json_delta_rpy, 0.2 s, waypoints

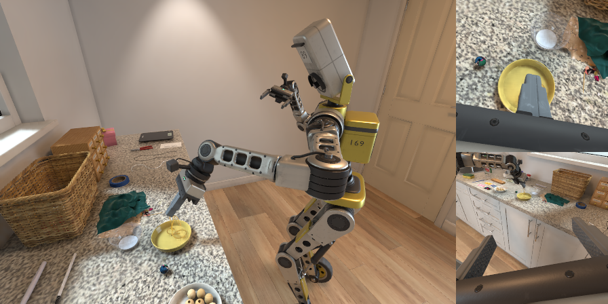R 319 -108 290, 18 95 -24, 95 -10 30, 110. L 392 605 101, 42 47 -77, 74 -67 0, 0. Camera 12 970 507, 43 -81 -41, -89 -46 -2

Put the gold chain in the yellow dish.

{"right": {"position": {"x": 0.1, "y": 0.0, "z": -0.1}}, "left": {"position": {"x": 3.0, "y": 2.3, "z": -35.5}, "rotation": {"roll": -0.1, "pitch": 0.0, "yaw": -0.1}}}
